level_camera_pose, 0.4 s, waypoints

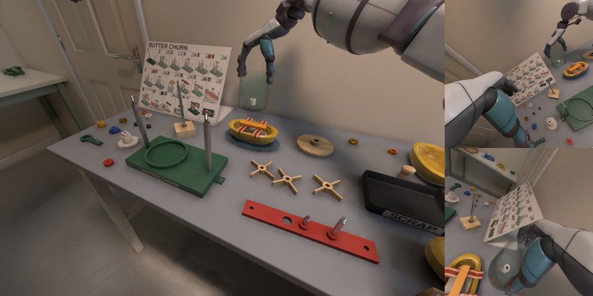R 116 179 660, 1 100 0, -70 1 72, 102, tips 21 -3 154, 30 119 155, 5 120 154. L -373 -36 482, 0 100 0, -45 0 -89, 119, tips 21 14 152, 30 -130 154, 6 -130 154. Base. Camera 373, 0 61 79, 100 0 0
R529545415501600500430501572102t500500500i500500500m500500500 L407491371500600500455500411119t500500500i500500500m500500500 B500500500

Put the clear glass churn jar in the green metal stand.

R497541388500600500449500586087t501535500i499477502m500487500
